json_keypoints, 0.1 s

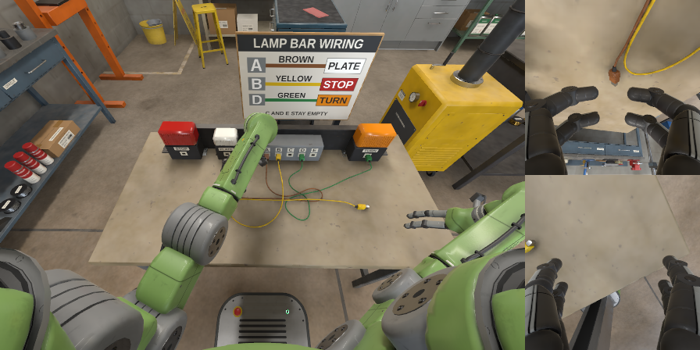R 314 -509 910, 11 2 -99, -54 -84 -8, 126, tips 18 -74 147, 18 74 147, -18 74 147, -18 -74 147. L 491 119 905, -14 44 -89, -95 -30 0, 32, tips 18 24 130, 18 -24 130, -18 -24 131, -18 24 131. Base. Head 0 54. Camera 104 5 1502, 58 0 -81, 0 -100 0
{"right": {"points": [300.1, -511.7, 1029.3, 353.1, -448.0, 915.8, 274.7, -570.8, 904.4], "thumb": [18.4, -73.8, 146.7], "index": [18.4, 73.6, 146.7], "middle": [-18.4, 73.6, 146.7], "ring": [-18.4, -73.6, 146.7]}, "left": {"points": [508.0, 66.9, 1011.8, 466.5, 111.3, 905.1, 516.4, 127.0, 905.0], "thumb": [18.4, 24.2, 130.1], "index": [18.4, -24.2, 130.3], "middle": [-18.4, -23.9, 130.8], "ring": [-18.4, 24.2, 130.6]}, "base": [0.0, 0.0, 0.000], "head": [0.001, 0.948]}

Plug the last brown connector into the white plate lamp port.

{"right": {"points": [301.3, -516.8, 1026.3, 354.2, -452.4, 913.2, 275.8, -575.1, 901.1]}, "left": {"points": [509.2, 61.9, 1011.4, 467.7, 107.1, 905.0, 517.2, 122.6, 904.9], "thumb": [18.4, 23.8, 131.0], "index": [18.4, -24.2, 130.2], "middle": [-18.4, -24.1, 130.9], "ring": [-18.4, 24.6, 129.8]}, "base": [0.2, -1.1, 0.000], "head": [-0.001, 0.947]}
